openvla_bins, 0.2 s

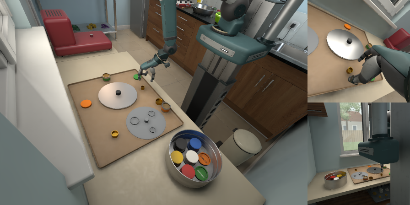R -51 -145 886, -14 76 64, -99 -12 -8, 39, tips 15 9 124, 15 84 126, 6 43 74. Base. Camera 626, 14 -69 -71

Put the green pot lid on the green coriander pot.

115 110 147 118 145 146 105 128 128 128 128 128 128 128 128 128 128 128 128
